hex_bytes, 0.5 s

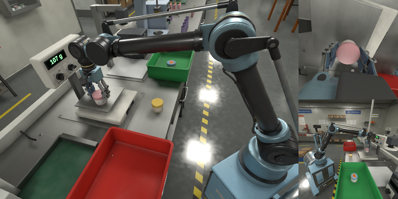R -294 522 624, 0 100 -1, 95 0 -31, 66. Camera 636, -5 67 74, 100 8 0

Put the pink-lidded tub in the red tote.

6D49046448008008007D3
